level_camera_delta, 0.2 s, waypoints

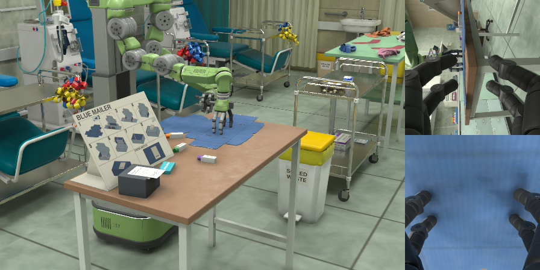R 98 777 2404, 0 100 0, 43 0 90, 100, tips 19 -58 147, 18 58 146, -18 58 146, -18 -58 147. L 20 792 2860, -18 11 -98, 2 99 11, 38, tips 18 27 146, 18 -27 146, -18 -27 146, -18 27 146. Base. Camera 794, 0 32 95, 100 0 0

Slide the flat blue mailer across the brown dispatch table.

R499507503500500500499t500500500i500501500m500500500r500500500 L500500500500500500501t500500500i500500500m500500500r500500500 B500500500
